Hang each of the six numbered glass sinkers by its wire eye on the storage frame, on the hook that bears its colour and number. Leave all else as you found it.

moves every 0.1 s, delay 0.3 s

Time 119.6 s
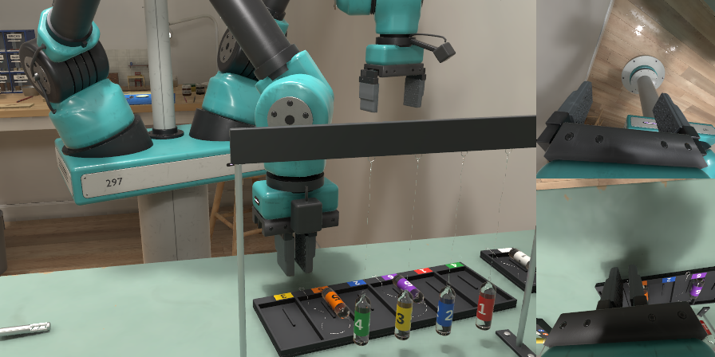C518 R507576391500600500596500530013 L557541479501600501411501454094

R501511495
R501507495
R501504495
R501501496
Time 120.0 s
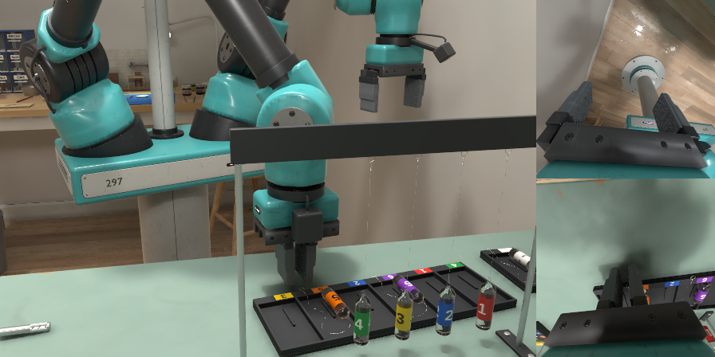C518 R507580390499600499595501530013 L557541479501600501411501454094

hold
hold
R500500500500500500494
hold
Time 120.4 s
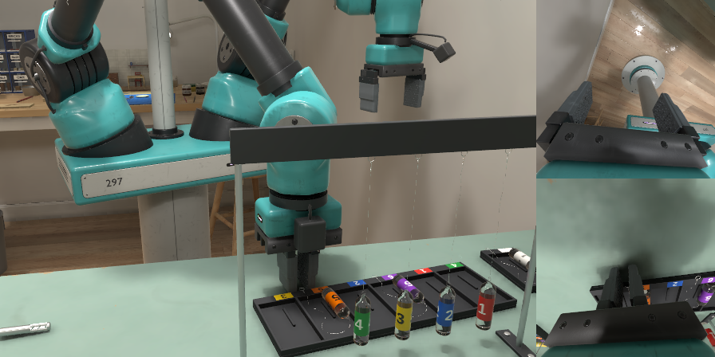C518 R508581389499600499595501530013 L557541479501600501411501454094

hold
hold
hold
R500500500500500500497
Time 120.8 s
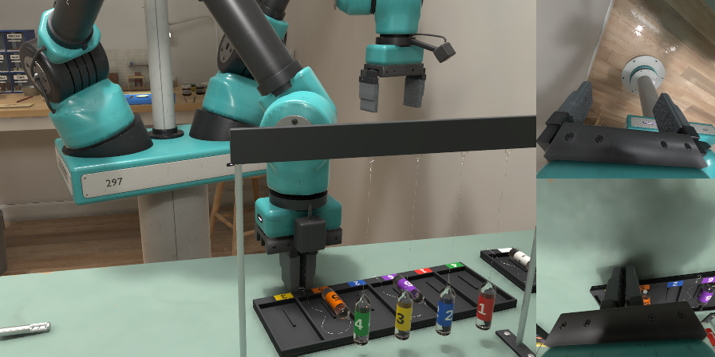C518 R508581389499600499595501530006 L557541479501600501411501454094

hold
hold
R500500500500500500508
hold
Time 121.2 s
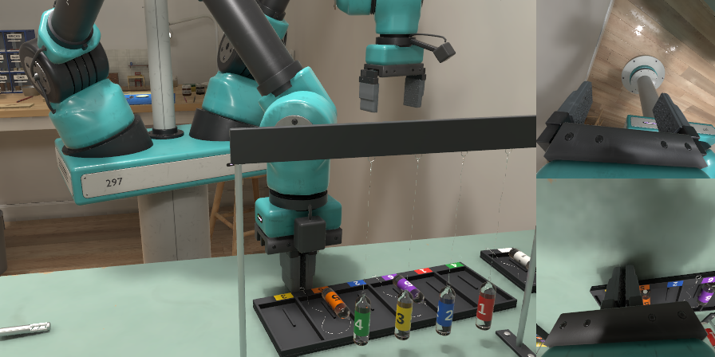C518 R508581389499600499595501530006 L557541479501600501411501454094

R500498500
R500494500501501499500
R501487500501502499500
R501479500500503500500
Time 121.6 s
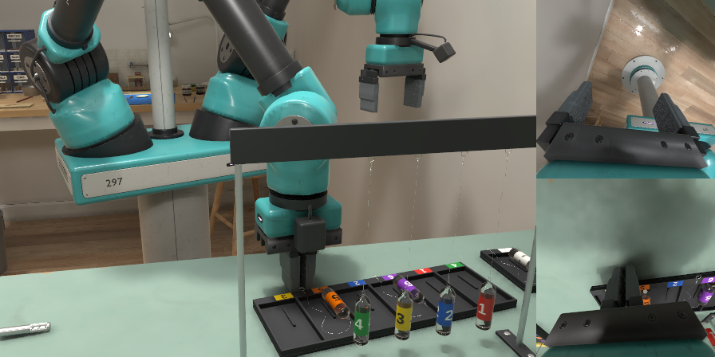C518 R508581389499600499595501530006 L557541479501600501411501454094

R502472499500507500500
R504468498501512500500
R507466498500517500500
R509466498498522500500
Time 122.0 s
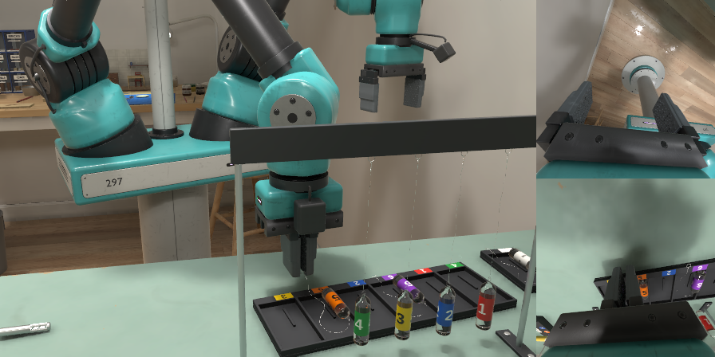C518 R508574389500600499597500526006 L557541479501600501411501454094

R511468497497527499500
R514471497495530497500
R516474498492532495500
R517477498490532494500
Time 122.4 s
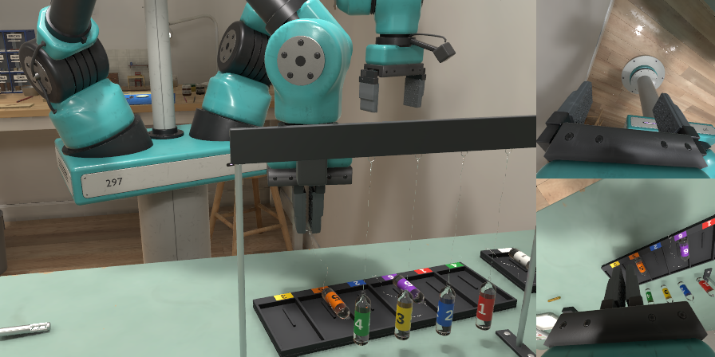C518 R512557387501600497600499491006 L557541478501600501411501454094

R516480497489531492500
R514483497489529491500
R512485497489527490500
R508487496489526488500
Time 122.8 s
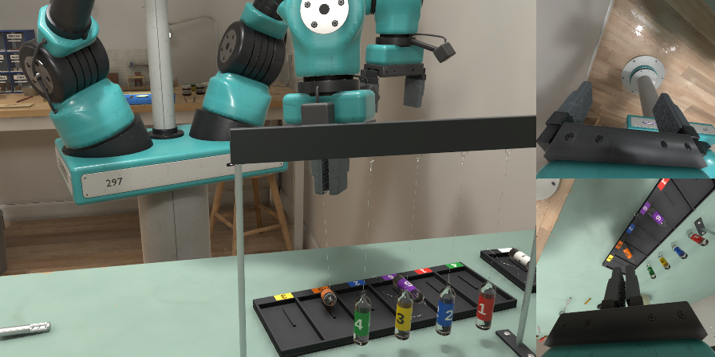C518 R518547386505599483587488452006 L557541479501600501411501454094

R506489495490525487500
R505489495491524487500
R504487494490525485500
R502486493490525484500
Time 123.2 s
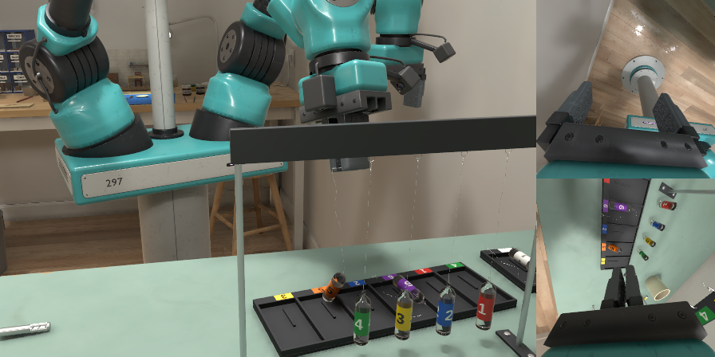C518 R523540385510592462553462424006 L557541479501600501411501454094

R500486492491524483500
R500486491491524481500
R498485488490524479500
R496484486490523477500
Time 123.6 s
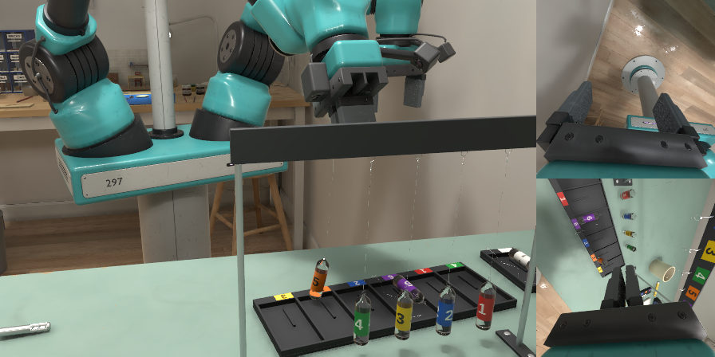C518 R524534382514582444511443419006 L557541479501600501411501454094

R494485484490523475500
R492486482489523474500
R490489479489521473500
R487492477490519471500
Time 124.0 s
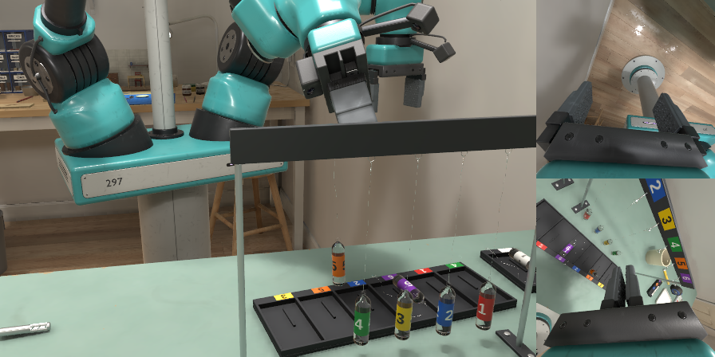C518 R522527376517566427462436433006 L557541479501600501411501454094

R486494477490518470500
R486495477490517469500
R486496480490514470500
R487496484490511472500
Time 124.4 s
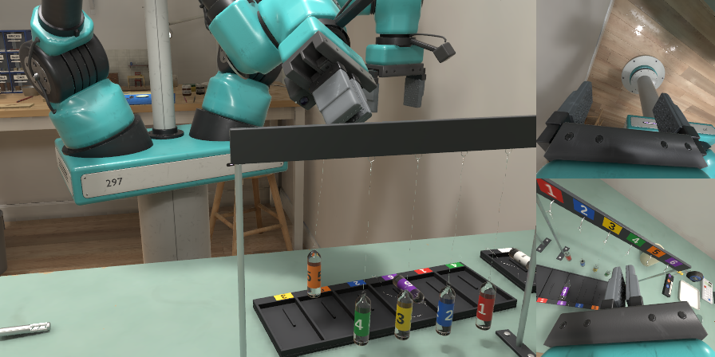C518 R517523366517546413421454460006 L557541478501600501411501454094

R489497488492508476500
R492499490494506481500
R495500494496504487500
R496500496497502492500
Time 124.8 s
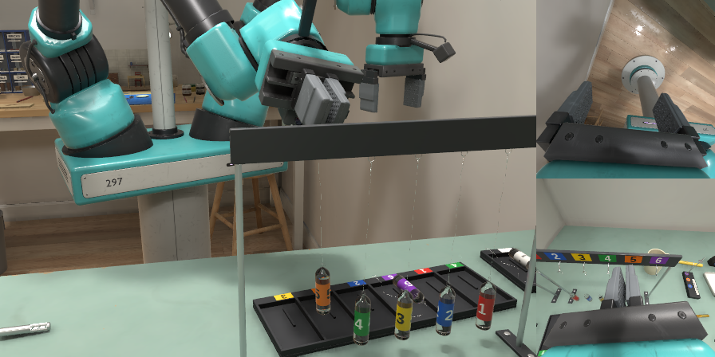C518 R512521359517526405403487479006 L557541479501600501411501454094

hold
hold
R500500500500501500500
hold
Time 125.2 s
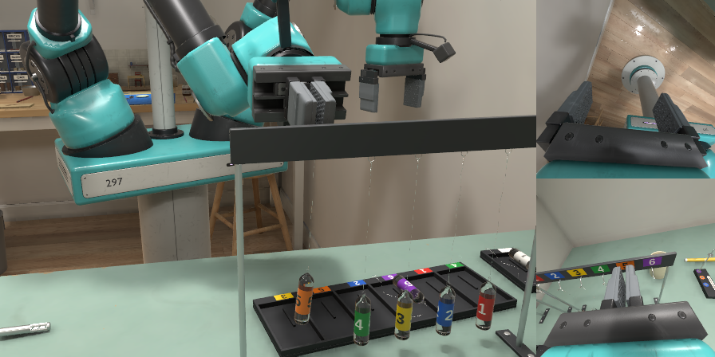C518 R510521357517519403401500483006 L557541478501600501411501454094

hold
hold
hold
hold
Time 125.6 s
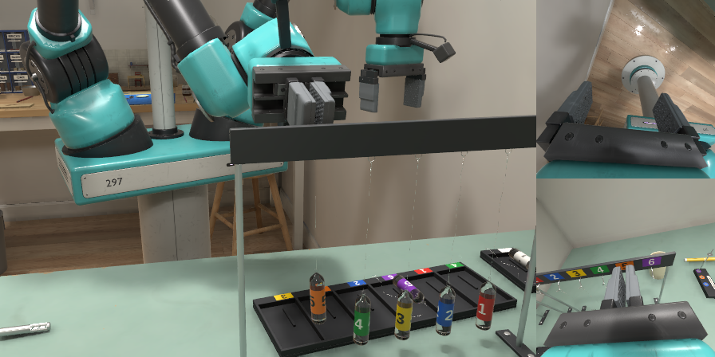C518 R510521357516519403401500484006 L557541479501600501411501454094

hold
hold
hold
R501504497
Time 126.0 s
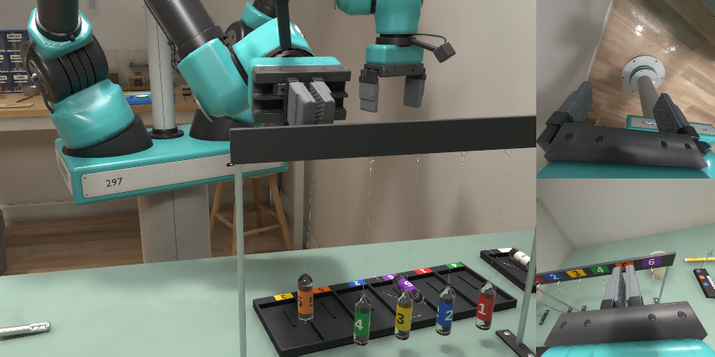C518 R510521357516519403401500484006 L557541479501600501411501454094

R502508495500499499500
R502507494
R501503494
R501501494
